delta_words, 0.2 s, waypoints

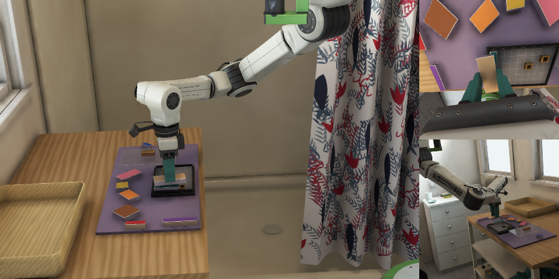R -138 712 1452, 0 100 -1, -16 1 99, 34. Base. Camera 792, -1 39 92, 100 4 0

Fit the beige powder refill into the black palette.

R left 2 down 8 away 33 cw 6 close 6 B500500500
